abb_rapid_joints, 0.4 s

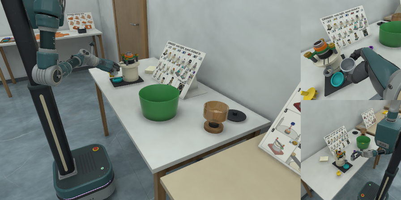R joints -17 12 -52 111 -56 -58 127, 344 77 886, 50 55 -67, 74 -67 -1, 47, tips 16 15 124, 24 77 125, 7 77 125, -10 43 56, -22 42 51. Torso joints 844. Base. Camera 37 -1188 1333, 36 80 -48, 90 -43 -4
MoveAbsJ [-17.5,12.5,-52.0,111.4,-56.0,-58.0,126.6], vmax, fine, tool0;
g_MoveTo 47.4;
Set_thumb [16.1,14.8,124.2];
Set_index [23.5,77.5,125.3];
Set_middle [6.6,77.0,125.3];
Set_ring [-9.9,42.6,56.0];
Set_little [-21.7,41.6,51.2];
Set_torso [843.9];
Set_base [0.0,0.0,0.0];

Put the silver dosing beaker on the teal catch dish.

MoveAbsJ [-15.5,9.9,-54.2,98.5,-62.7,-51.3,136.7], vmax, fine, tool0;
g_MoveTo 32.9;
Set_thumb [17.4,37.7,120.0];
Set_index [22.5,66.1,123.5];
Set_middle [6.3,65.7,122.5];
Set_ring [-10.0,42.5,56.1];
Set_little [-21.0,40.7,51.8];
Set_base [0.1,0.0,0.0];
